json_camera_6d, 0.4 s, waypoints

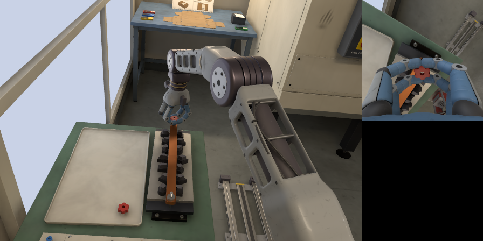R -27 5 1108, -10 82 56, 86 -22 47, 0, tips 18 -8 129, 18 5 129, -18 7 129, -18 -7 128. Base. Camera 1518, 10 -82 -56
{"arm": {"position": [-0.027, 0.005, 1.108], "rotation": [-0.504, -0.530, 0.682, 0.858, -0.215, 0.467], "gripper": 0.000, "thumb": [0.018, -0.008, 0.129], "index": [0.018, 0.005, 0.129], "middle": [-0.018, 0.007, 0.129], "ring": [-0.018, -0.007, 0.128]}, "base": [0.000, 0.000, 0.000]}

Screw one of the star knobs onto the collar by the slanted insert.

{"arm": {"position": [-0.028, 0.007, 1.109], "rotation": [0.429, -0.477, 0.767, 0.898, 0.315, -0.306], "gripper": 0.000, "thumb": [0.018, 0.001, 0.123], "index": [0.018, -0.009, 0.120], "middle": [-0.018, -0.010, 0.118], "ring": [-0.018, 0.009, 0.118]}, "base": [0.000, 0.000, 0.000]}
